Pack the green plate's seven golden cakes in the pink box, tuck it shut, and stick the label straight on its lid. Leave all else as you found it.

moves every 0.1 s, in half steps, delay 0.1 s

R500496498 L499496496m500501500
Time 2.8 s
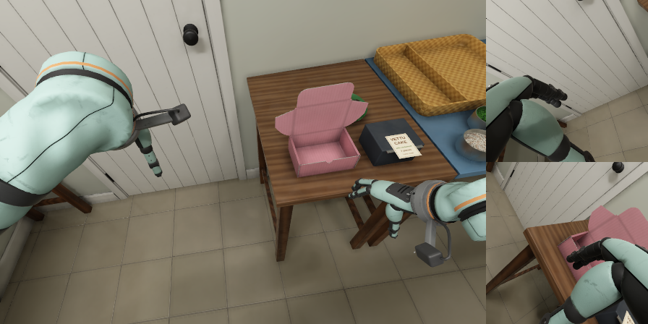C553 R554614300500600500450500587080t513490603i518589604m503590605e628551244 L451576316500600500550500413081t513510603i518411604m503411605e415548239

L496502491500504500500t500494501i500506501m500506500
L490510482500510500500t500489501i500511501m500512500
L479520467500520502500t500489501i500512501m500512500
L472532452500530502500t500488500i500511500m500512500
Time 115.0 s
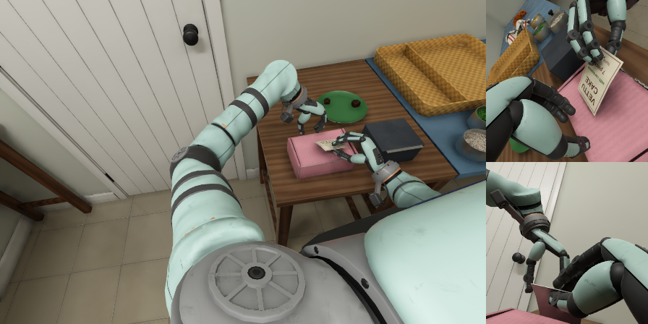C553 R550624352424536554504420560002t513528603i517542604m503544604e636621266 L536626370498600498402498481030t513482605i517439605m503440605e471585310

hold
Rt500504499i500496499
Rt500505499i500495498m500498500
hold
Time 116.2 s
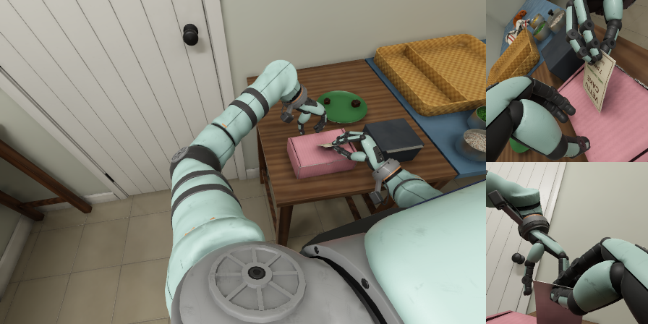C553 R550622353424536554504420560000t513531603i517539604m504540605e635622265 L536626370498600498402498480030t513482605i517439605m503440605e471585310

R484500523512500500500m500497498
R486504521511498502500
R492506512
R498508502502500500500
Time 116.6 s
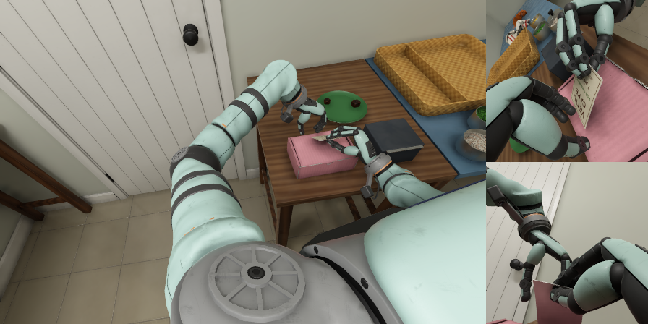C553 R547622358423531556504416553000t513531604i517540604m504540605e635623275 L536626370499600498402498480030t513482605i517439605m503440605e471585310

R500508498
R499508496 L499498496
R500512492 L500508492500500502500
R502518489 L502518489
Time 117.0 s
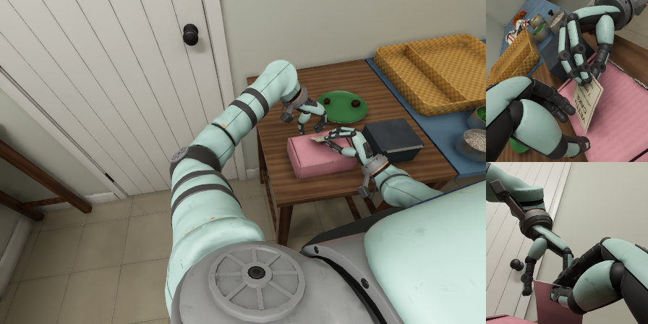C553 R547625359423531556504415553000t513531604i517540604m504540605e635623276 L536626369498600498402498481030t513482605i517439605m503440605e471585310

R502518489 L504520489500502500500
R500514492 L502520489
R501508494 L500518492
L499516494
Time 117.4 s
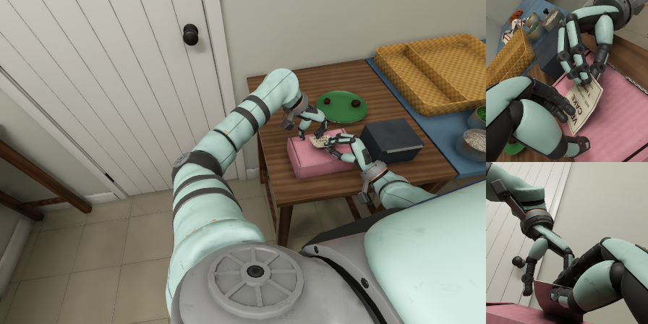C553 R547629357423531556504415553000t513531604i517540604m504540605e636623277 L537631368498600498402497481030t513482605i517439605m503440605e471588308

L499512496
L502510498
hold
L499506496498500502500
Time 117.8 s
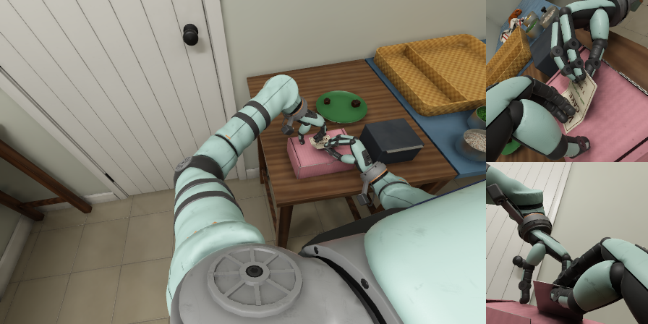C553 R547629357423531556504415553000t513531604i517540604m504540605e637623277 L537634367498600498402498481029t513482605i518440605m503440605e472590308

hold
R500496498 Lm501499501
L497504496500500500500
L497504496501500494500i501498501m501498502
